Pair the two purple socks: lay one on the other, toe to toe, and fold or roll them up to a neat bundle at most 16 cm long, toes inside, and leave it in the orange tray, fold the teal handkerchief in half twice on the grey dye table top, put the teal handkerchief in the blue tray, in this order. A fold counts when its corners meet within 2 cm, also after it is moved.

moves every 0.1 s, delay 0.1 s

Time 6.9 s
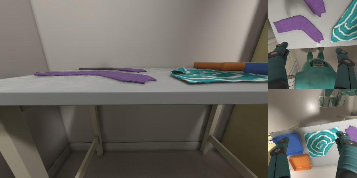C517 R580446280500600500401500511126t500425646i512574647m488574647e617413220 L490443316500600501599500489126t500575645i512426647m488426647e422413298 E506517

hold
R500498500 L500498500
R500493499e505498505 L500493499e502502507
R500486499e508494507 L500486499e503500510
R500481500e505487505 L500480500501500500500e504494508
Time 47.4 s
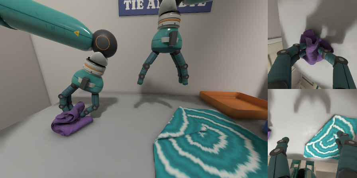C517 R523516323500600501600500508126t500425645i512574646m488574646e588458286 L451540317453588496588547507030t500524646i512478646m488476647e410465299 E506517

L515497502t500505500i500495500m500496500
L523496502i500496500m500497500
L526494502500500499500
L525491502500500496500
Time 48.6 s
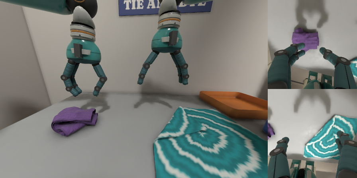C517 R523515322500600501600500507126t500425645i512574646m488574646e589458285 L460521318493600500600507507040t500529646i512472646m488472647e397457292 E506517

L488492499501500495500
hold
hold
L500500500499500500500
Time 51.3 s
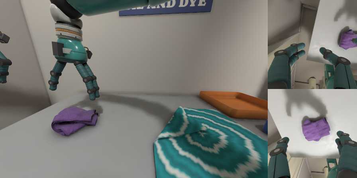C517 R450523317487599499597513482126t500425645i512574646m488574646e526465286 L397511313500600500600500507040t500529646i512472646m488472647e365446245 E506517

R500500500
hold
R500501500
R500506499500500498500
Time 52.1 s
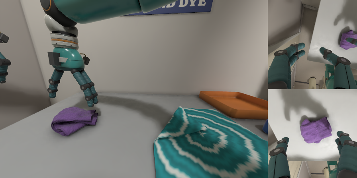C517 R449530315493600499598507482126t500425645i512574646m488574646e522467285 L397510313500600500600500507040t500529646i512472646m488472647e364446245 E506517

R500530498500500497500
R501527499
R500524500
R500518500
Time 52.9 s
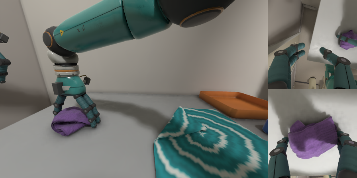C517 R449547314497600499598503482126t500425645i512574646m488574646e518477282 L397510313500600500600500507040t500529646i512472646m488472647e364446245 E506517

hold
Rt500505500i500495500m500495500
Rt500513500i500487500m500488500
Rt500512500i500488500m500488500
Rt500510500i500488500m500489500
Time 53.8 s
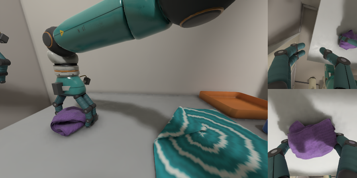C517 R449547314497600499598503482092t500443646i512551647m488552647e518477282 L397510313500600500600500507040t500529646i512472646m488472647e364446245 E506517

Rt500508500i500488500m500488500
Rt500509500i500488500m500488500
Rt500509500i500488500m500488500
Rt500509500i500488500m500488500
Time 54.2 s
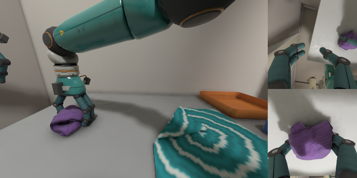C517 R449547314497600499598503482070t500451646i512537647m488538647e518477282 L397510313500600500600500507040t500529646i512472646m488472647e364446245 E506517

Rt500509500i500488500m500488500
Rt500509500i500488500m500488500
Rt500512500i500488500m500487500
Rt500512500i500494500m500494500
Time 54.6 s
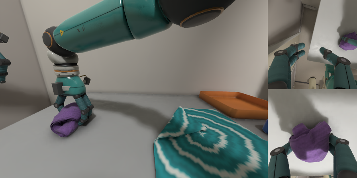C517 R449547314497600499598503482046t500461646i512524647m488524647e518477282 L397510313500600500600500507040t500529646i512472646m488472647e364446245 E506517

Rt500513500i500494500m500494500
Rt500513499m500495499
Rt500514499i500495499
Rt500505498i500494498m500494498
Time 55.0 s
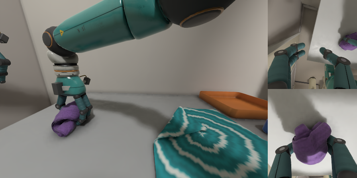C517 R449547314497600499598503482028t500474646i512519647m488519647e518477282 L397510313500600500600500507040t500529646i512472646m488472647e364446245 E506517

Rt500508497i500490497m500490497
Rt500511496i500487497m500487497
Ri500489497
hold
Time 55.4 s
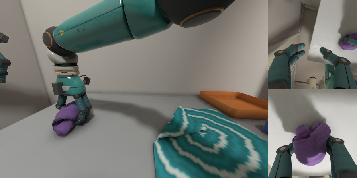C517 R449547314497600499598503482020t500477645i512514646m488513646e518477282 L397510313500600500600500507040t500529646i512472646m488472647e364446245 E506517

Rm500492497
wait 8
R502494500
R504487501
R507477502
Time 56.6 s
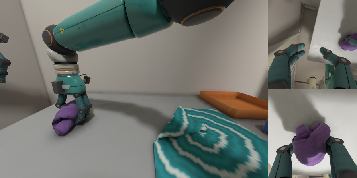C517 R450545314497600499598503482019t500477645i512514646m488512646e518476283 L397511313500600500600500507040t500529646i512472646m488472647e364446245 E506517

R510469501
R515465502
R521466503
R533471505
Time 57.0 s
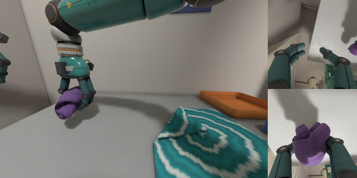C517 R455532315497600500598503482019t500477645i512514646m488512646e525469286 L397510313500600500600500507040t500529646i512472646m488472647e364446245 E506517

R545477507
R556483508
R563486509
R566487510500500500500
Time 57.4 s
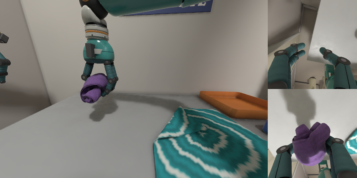C517 R476523318497600500598503482019t500477645i512514646m488512646e545463292 L397511313500600500600500507040t500529646i512472646m488472647e364446245 E506517

R566489510
R566492510501499499500
R565495509502499497500e553492488
R565497509503499496500e549492485
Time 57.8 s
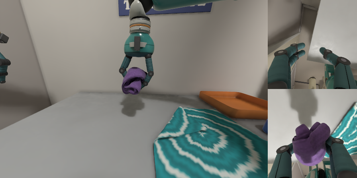C517 R505518322497600502598503482019t500477645i512514646m488512646e572460291 L397510313500600500600500507040t500529646i512472646m488472647e364446245 E506517

R566499510504498496500e548495482
R566501510504498497500e547497479
R567500510504498497500
R567500510504499496500
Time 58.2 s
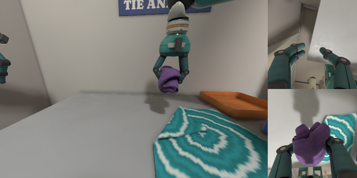C517 R534518327502600507599499485019t500477645i512514646m488512646e593458284 L396511313500600500600500508040t500529646i512472646m488472647e364446245 E506517

R566500509504499496500
R566500509504498496500
R566500510504498496500
R566501510504498497500
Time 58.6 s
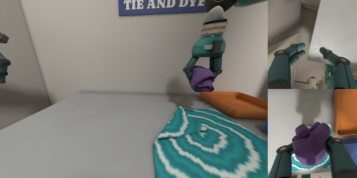C517 R564518331507599514599495487019t500477645i512514646m488512646e611457271 L397511313500600500600500507040t500529646i512472646m488472647e364446245 E506517

R566503510504499497500e524497472
R566506510i500492497e519498476
R566509510501499499500e515502480
R563511509
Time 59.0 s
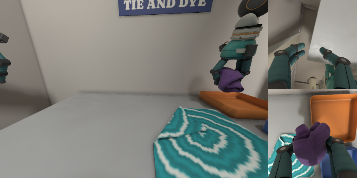C517 R593520335509598518599493488019t500477645i512514646m488512646e621456259 L397511313500600500600500507040t500529646i512472646m488472647e364446245 E506517

R558509508501500499500
R543509506
R527504505
R513502502
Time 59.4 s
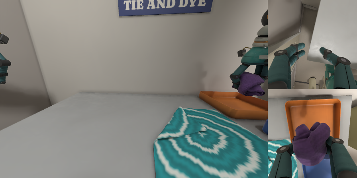C517 R614525339510598518599492489019t500477645i512514646m488512646e624459256 L396511313500600500600500508040t500529646i512472646m488472647e364446245 E506517

hold
hold
hold
hold
hold
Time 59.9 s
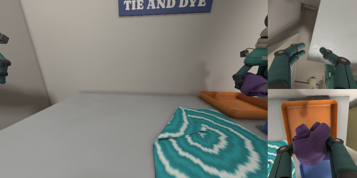C517 R616525340510598519599492489019t500477645i512514646m488512646e624460256 L396511313500600500600500508040t500529646i512472646m488472647e364446245 E506517

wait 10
R500504502
R500509504
R500517506
R501523507
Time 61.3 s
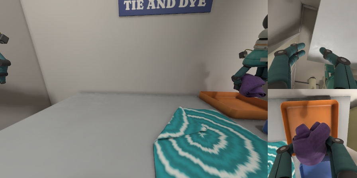C517 R616527341510598519599492489019t500477645i512514646m488512646e624461256 L396511313500600500600500508040t500529646i512472646m488472647e364446245 E506517

R501525505
R500525502
R500525501
R500523500
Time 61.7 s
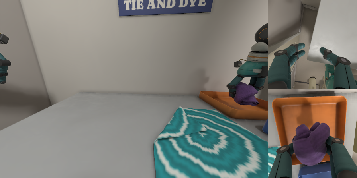C517 R616537343510598519599492489019t500477645i512514646m488512646e622466259 L396511313500600500600500508040t500529646i512472646m488472647e364446245 E506517

R500517500
R500511500
R500505500
hold
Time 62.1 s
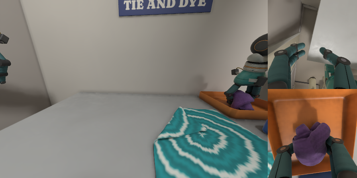C517 R616545343510598519599492489019t500477645i512514646m488512646e622469260 L396511313500600500600500508040t500529646i512472646m488472647e364446245 E506517

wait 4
Ri500493498m500494498
Rt500498501i500506502m500507502
Rt500475503i500532504m500533504
Rt500458501i500545501m500547501
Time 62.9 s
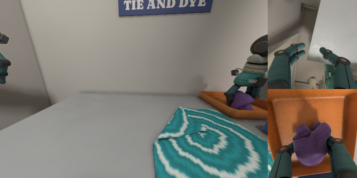C517 R616545343510598519599492489027t500474646i512518648m488518648e622469260 L396511313500600500600500508040t500529646i512472646m488472647e364446245 E506517

Rt500462497i500543497m500544497
Rt500477497i500526496m500526496
Rt500492498
Ri500503499m500503499
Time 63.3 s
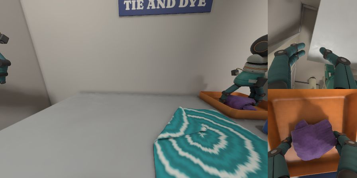C517 R616545343510598519599492489114t500433646i512564647m488564647e622469260 L396511313500600500600500508040t500529646i512472646m488472647e364446245 E506517

Rt500501500
hold
hold
R500497500
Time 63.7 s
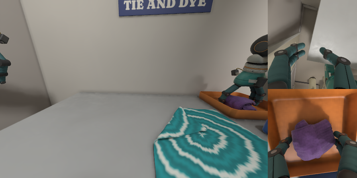C517 R616545343510598519599492489115t500434646i512565647m488565647e622469260 L396511313500600500600500508040t500529646i512472646m488472647e364446245 E506517

R500493500
R499486500
R499480498
R498473495
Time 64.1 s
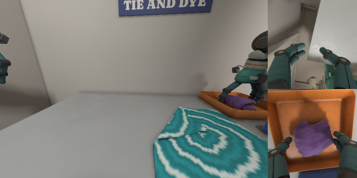C517 R616541343510598519599492489115t500434646i512565647m488565647e622468260 L396511313500600500600500508040t500529646i512472646m488472647e364446245 E506517

R497469493
R495465491e504480492
R494465489
R495472491
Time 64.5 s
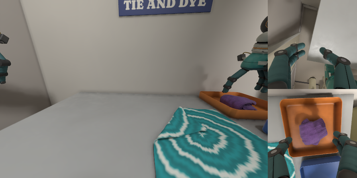C517 R614527339510598519599492489115t500434646i512565647m488565647e624461256 L396511313500600500600500508040t500529646i512472646m488472647e364446245 E506517

R497482494
hold
R500498500
hold
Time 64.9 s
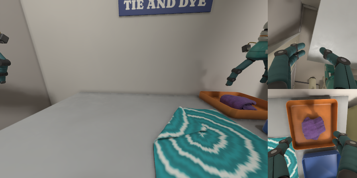C517 R613520337510598519599492489115t500434646i512565647m488565647e625457253 L396511313500600500600500508040t500529646i512472646m488472647e364446245 E506517

hold
R492500495500505501500t500504500i500496500m500496500 L507501497500496500500t500495500i500504500m500505500
R482501488499510502500t500512500i500489500m500488500 L517503495500491500500i500505500
R469503479499518503500i500489500m500488500 L531506491500484500500t500495500m500505500
R457504471499525504500t500508500i500489500m500488500 L542508488500477500500t500499500i500501500m500501500
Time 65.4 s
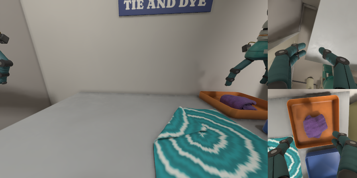C517 R610520334510598517598493482105t500438646i512561647m488561647e626457253 L399511311500600500599500514033t500525646i512475646m488475647e364446245 E506517

R450505466499529505500t500505500i500489500m500488500 L549510486500473500500t500495498i500503499m500504499
R448505464498531505500t500504500i500489500m500488500 L551510485500472500500t500498500i500503500m500502500e508502523
R447505464498532505500t500506500i500489500m500488500 L552510485500472500500t500496499i500503499m500504499e510504528
R446505463498532506500t500508500i500488500m500488500 L553509485501471500500t500492498i500506499m500507498e513506532
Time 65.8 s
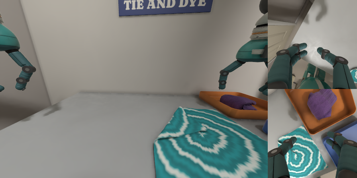C517 R589522320510599512583498444082t500447646i512547647m488545647e626456252 L419516306500600500587500549026t500521645i512478646m488479646e367448253 E506517

R447505464498532506500t500509500i500488500m500488500 L552511484500471500500t500501500i500500501m500499500
R446505464498532506500t500509500i500488500m500488500e490500516 L553509484500471500500t500504501i500499501
R446505464498532506500t500508500i500488500m500488500e486501520 L552509485500471500500
R447505463497532505500t500511500i500488500m500493500e484504523 L551510485500471499500t500502501
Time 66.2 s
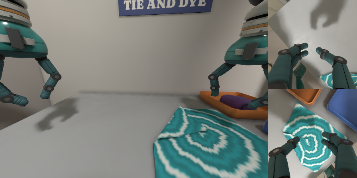C517 R563524302507600505543502410055t500458646i512531647m488529647e621456260 L446520298499600500554500584024t500521645i512480646m488480646e378453274 E506517

R449505465497531505500t500512500i500494500m500495500e482504524 L549510486500472499500
R453504468498529505500t500512500i500495500m500496500 L546509487500474500500
R465503476499522504500t500506500i500498500m500499500 L535507490500480500500
R477502484499515503500t500503499i500495499m500495499 L523504493500486500500
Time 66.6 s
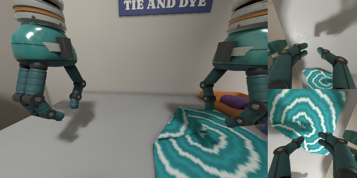C517 R544526288502600501505501400036t500470646i512523647m488523647e614458268 L464524292500600500522500598026t500522645i512479647m488479646e390456287 E506517

R489500492t500504500i500499500m500499500 L510501497
Rt500504499i500498499m500498499 L503501499500498499500
Rt500507498i500496499m500496499
Rt500501500i500501500m500499500
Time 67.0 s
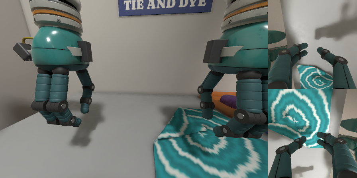C517 R537527284500600501491501400028t500475645i512520646m488520646e611459271 L470525290500600500509500600026t500522646i512479647m488479646e396458291 E506517

R500500501500501500500t500503500i500498500m500498500
Rt500499501i500503501m500503501
R500500500 B499499500
B498495500
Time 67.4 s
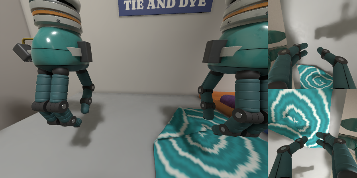C517 R537527284500600500491500400023t500479645i512518646m488519646e611459271 L470525290500600500509500600026t500522646i512479647m488479646e396458291 E506517

Rm500501500 B496488500
B494482500
L502499499 B493477500
B491473500
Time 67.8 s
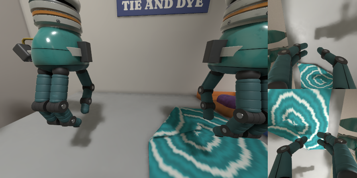C517 R538531280500600500490500400026t500478645i512521647m488521647e612463267 L471529287500600500509500600026t500522646i512479647m488479646e396462288 E506517

B490469500
B489466500
B488465500
B488465500
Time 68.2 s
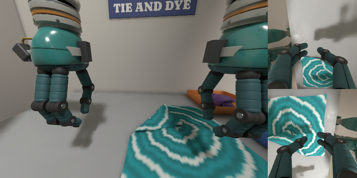C517 R542525286500600500490500400026t500478645i512521647m488521646e617457272 L475523293500600500510500600026t500522646i512479647m488479646e402456293 E506517

B489466500
B490468500
B490471500
B491475500
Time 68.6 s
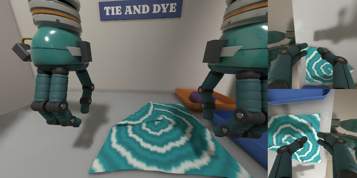C517 R541530284500600500490500400026t500478645i512521647m488521646e614462271 L474528290500600500509500600026t500522646i512479647m488479646e399461291 E506517

B493480500
B495485500
B497491500
hold
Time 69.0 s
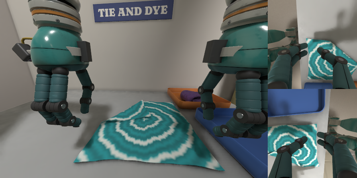C517 R538523282500600501490501401026t500478645i512521647m488521646e611456269 L471522288500600500510500600026t500522646i512479647m488479646e396455290 E506517

hold
hold
R500503501 L500503500
R501507501 L501507500
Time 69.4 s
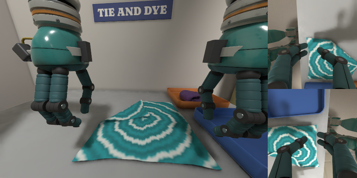C517 R538529284500600500490500400026t500478645i512521647m488521646e611461271 L471527290500600500510500600026t500522646i512479647m488479646e396460292 E506517

R500514502 L502513501
R499520504499499500500 L502520502500499500500
R499524505499498500500 L502524502499499500500
R499525505 L502525503499499500500
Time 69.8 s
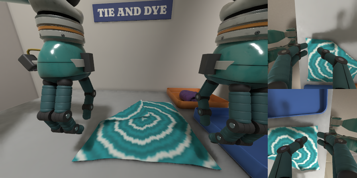C517 R538535285500600500491500400026t500478645i512521647m488521646e611465272 L471533291500600500509500600026t500522646i512479647m488479646e397464293 E506517

R500526505499499500500 L502525502
R500525505499499500500 L503524502500499500500
R499520504500499500500 L502520502
R499514502500499500500 L501515501500499500500
